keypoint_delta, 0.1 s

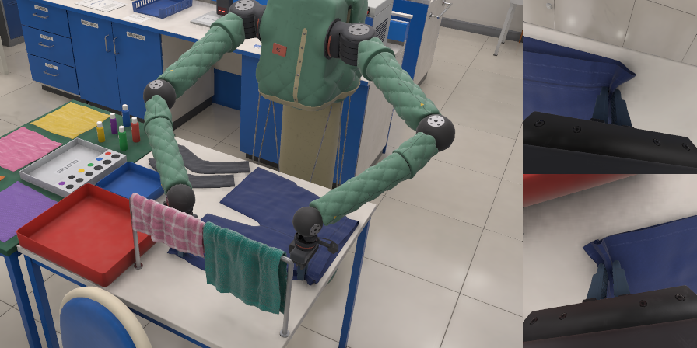R -202 1228 1369, 0 100 -1, 48 1 87, 11. L 174 1227 1276, 0 100 -1, -49 -1 -87, 7. Base. Camera 1242, 2 56 83, 100 -4 0

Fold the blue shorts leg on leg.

R501504503504500507498500496 L502504503503500505499500497 B500500500
